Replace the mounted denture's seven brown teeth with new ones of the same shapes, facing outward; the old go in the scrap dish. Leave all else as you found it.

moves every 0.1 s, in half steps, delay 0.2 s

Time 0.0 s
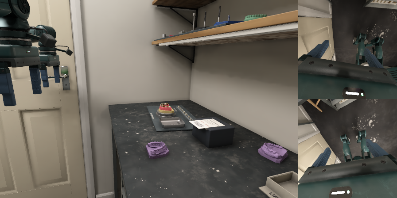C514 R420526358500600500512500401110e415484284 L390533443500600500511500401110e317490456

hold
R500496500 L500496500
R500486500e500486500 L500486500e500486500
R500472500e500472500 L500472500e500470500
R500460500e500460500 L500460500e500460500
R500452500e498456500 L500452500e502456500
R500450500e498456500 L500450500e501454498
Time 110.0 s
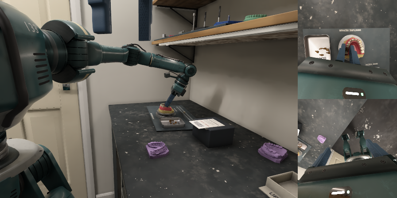C514 R492491317500600500462500407110e452449255 L524564471453588506513500599014e478499456

L500500500500500500496
hold
L500500500500500500497
hold
L500500500500500500497
hold
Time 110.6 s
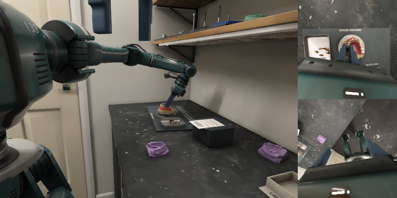C514 R492491317500600500462500407110e452449255 L524564471453588506513500599010e478499456

hold
L500496500
L500490500
L500484500
L500480498
L501480494500504500500
L501484487500508500500
L502498475500516498500
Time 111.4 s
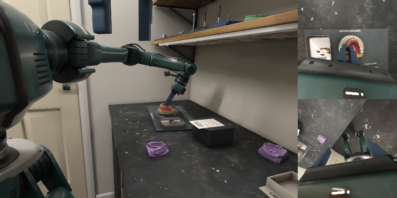C514 R492491317500600500462500407110e452449255 L524560470453588506513500599010e477498457

L507512459499526496500
L508526447499534496500
L510534438499540494500
L511540434497544495500
L511540434497544495500
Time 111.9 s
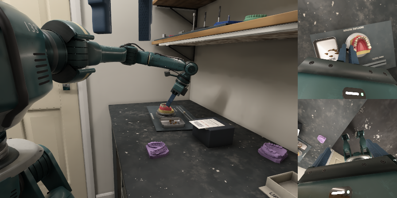C514 R492491317500600500462500407110e452449255 L526563460458589516535499594010e475498457

L510538438497540495500
L509534444497534497500
L507524459498526499500
L504516474498516499500
L501508487498508499500
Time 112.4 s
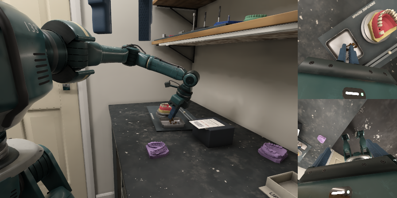C514 R492491317500600500462500407110e452449255 L528573443470591528567499574010e478499456

L501502496
hold
hold
hold
hold
hold
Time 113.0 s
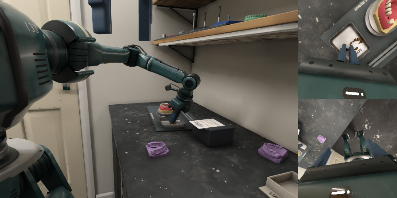C514 R492491317500600500462500407110e452449255 L529574441473592528571499571010e479499455

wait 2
L502498501500500500504
hold
L500500500
hold
L503498505500502500500
L510496516500508502500
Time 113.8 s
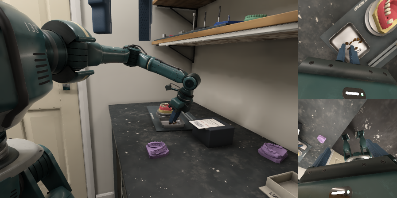C514 R492491317500600500462500407110e452449255 L529574441473592528571499571014e479499455

L519492535502516501500
L528488555502526501500
L538488571503532503500
L545492584505538503500
L548496589504542501500
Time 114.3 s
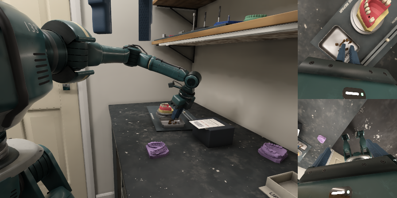C514 R492491317500600500462500407110e452449255 L535571452477591535582500557014e479499455

L548498589506542501500
L545500584506540501500
L543500576504536501500
L535502562504530501500
L525504543504522499500
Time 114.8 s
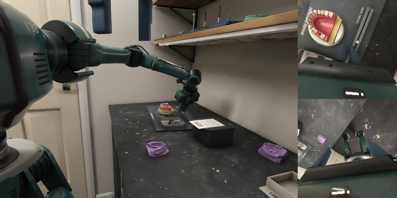C514 R492491317500600500462500407110e451449255 L548571475490589545597499523014e481500454

L514504523502512500500
L506502509
L502502501502502500500
hold
hold
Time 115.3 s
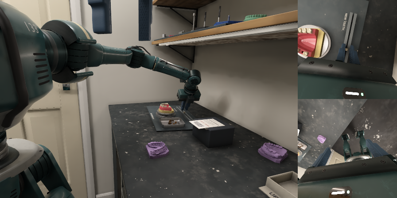C514 R492491317500600500462500407110e451449255 L552572481495588547599499512014e482501453

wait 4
L500504500
L500508500
L500510500
L500508500
L500508500
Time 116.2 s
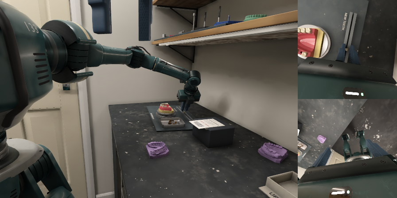C514 R492491317500600500462500407110e452449255 L552573481495588548599499512014e483501453

L500508500
hold
L500502500
L500500500500500500496
hold
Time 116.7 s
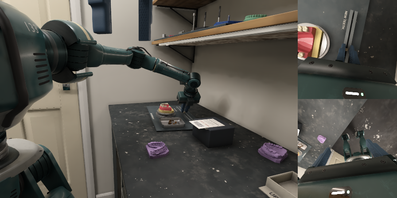C514 R492491317500600500462500407110e452449255 L552575481495588548599499512014e483501453

L500500500500500500497
hold
L500500500500500500497
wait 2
L500496500
L500490500
L500480500
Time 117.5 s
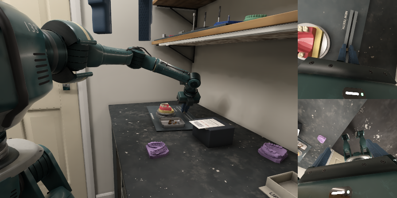C514 R492491317500600500462500407110e452449255 L552575481495588548599499512010e483501453

L498472499500496500500
L491466498500488500500
L485464495500480500500
L477462491500470500500
L472460488500462500500
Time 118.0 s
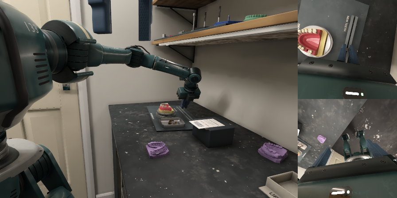C514 R492491317500600500462500407110e452449255 L550567481491588547598499521010e481500454

L468462487500454500500
L463468484500448500500
L459476483500444500500
L459482483500442502500
L459490483499442502500
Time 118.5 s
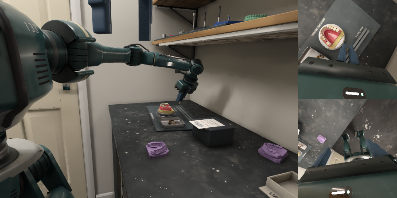C514 R492491317500600500462500407110e452449255 L540557477472588539580498561010e481499454

L460496481500442500500
L461498483500444500500
L463500484500448500500
L468504487500454500500
L474508488500460500500
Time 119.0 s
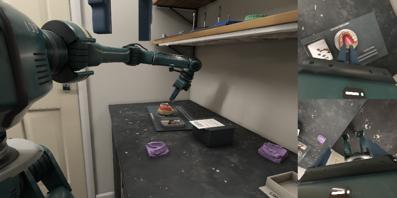C514 R492491317500600500462500407110e452449255 L530556473456588518538499593010e479499455

L481514490500470502500
L486518493500478502500
L491516496500488500500
L496512499
L500508500
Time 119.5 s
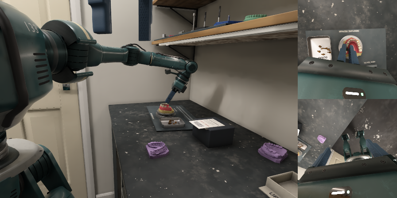C514 R492491317500600500462500407110e452449255 L525560471452588507513500599010e477499456

hold
hold
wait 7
L500502500
L500506500
L500508500
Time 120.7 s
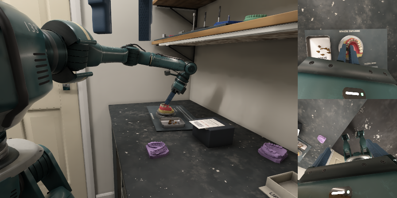C514 R492491317500600500462500407110e452449255 L525561471452588507513500599010e477499456

L500508500
L500508500
L500508500
L500508500
L500506500
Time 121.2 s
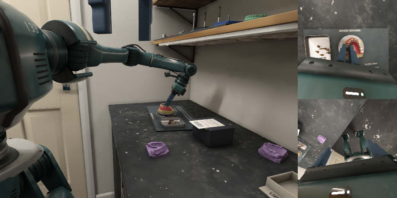C514 R492491317500600500462500407110e452449255 L525563471452588507513500599010e478499456

L500504500
hold
hold
L500502500500500500504
hold
hold
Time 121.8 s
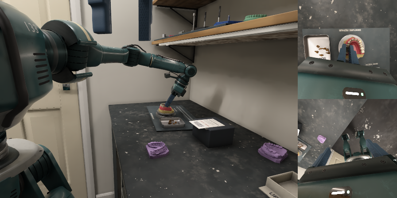C514 R492491317500600500462500407110e452449255 L525564471452588506513500599010e478499456

hold
L500498500
L500494500
L500490500
L498482499500506500500
L495476497500512502500
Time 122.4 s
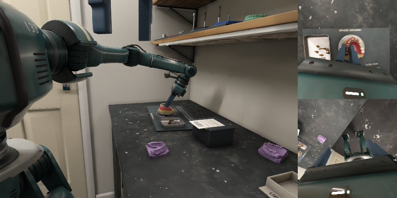C514 R492491317500600500462500407110e452449255 L525563471452588507513500599014e478499456

L495474497500520502500
L495474495499526502500
L492474494501530504500
L490478492501534504540
L490486492501540504540
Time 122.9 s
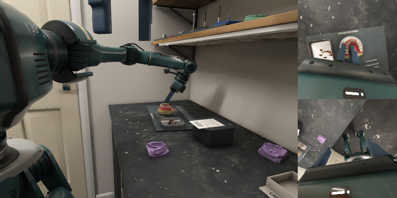C514 R492491317500600500462500407110e452449255 L523557470453587515530500596014e474498458

L488492493501544506540
L487496491503548505540
L487498491503550505540
L487500489503552505540
L487500489505554503540
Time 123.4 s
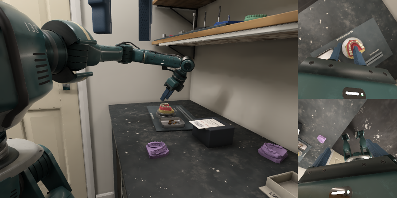C514 R492491317500600500462500407110e452449255 L520554467460585536565499576046e468496461

L487500489505556503540
L487500489505556503540e462492511
L487500487505556503533e459492510
L487500487505556503500e455488509
L487500487504556501500e450488508
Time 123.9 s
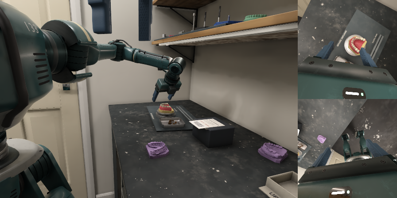C514 R492491317500600500462500407110e452449255 L517554464482581556595498532091e457493464

L489498486506554501500
L489498488506552499500
L489500488504548499500
L489500488504544499500
L489500490504542499500
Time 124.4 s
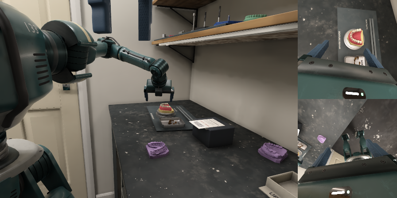C514 R492491317500600500462500407110e451449255 L513553460513578562598498481110e443489465

L492500492504538499500
L492500492501534498500
L492500492501528498500e455490494
L495500495502522500500
L497500497500516500500
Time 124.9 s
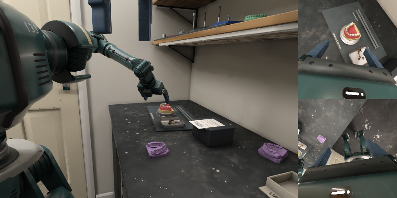C514 R492491317500600500462500407110e451449255 L510553457536575555585498447110e430483464

L498500499500510500500
hold
hold
hold
hold
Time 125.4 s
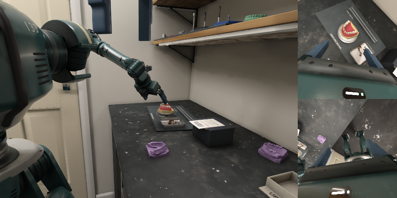C514 R492491317500600500462500407110e452449255 L510553457542574552579498438110e427482463

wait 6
L500500498
L500502498
hold
hold
hold
hold
